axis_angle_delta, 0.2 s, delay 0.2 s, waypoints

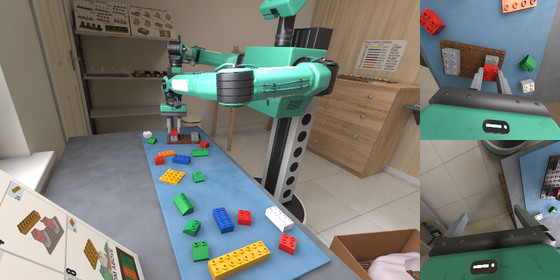R 463 -320 192, 0 -1 -100, 18 98 -1, 110. L 547 -61 57, -1 0 -100, 96 -26 -1, 30. Base. Camera 777 788 401, -40 -82 -40, -91 42 6

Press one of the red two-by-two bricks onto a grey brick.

right position: 0.0 0.1 0.0; rotation: 0.41 -0.81 0.42 0.1
left position: 0.1 0.2 -1.2; rotation: 0.02 -0.41 -0.91 0.8; gripper: 1.8
base: 0.1 0.0 -0.1
